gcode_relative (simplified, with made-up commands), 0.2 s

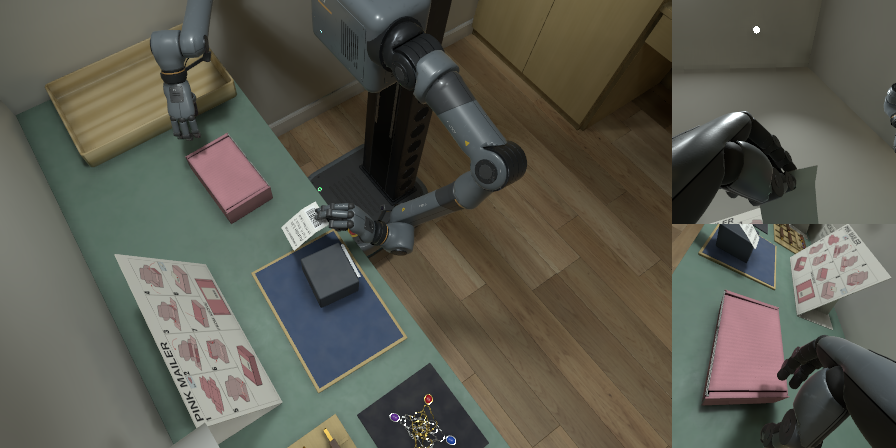R 513 -146 933, -7 -12 -99, 50 85 -13, 53, tips 17 12 123, 27 82 125, 6 82 124, -16 82 121. L 388 294 940, 75 -65 -10, -13 1 -99, 0, tips 17 -41 123, 24 -54 124, 6 -54 125, -13 -42 57. Base. Camera 685 800 2063, -25 -37 -90, -82 57 -1

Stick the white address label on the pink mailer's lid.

T1 G91 G1 X0.0 Y0.0 Z0.0 A0.0 B0.0 C0.0 S53.2
T2 G91 G1 X11.7 Y-43.5 Z0.0 A-0.1 B0.1 C1.5 S0.0
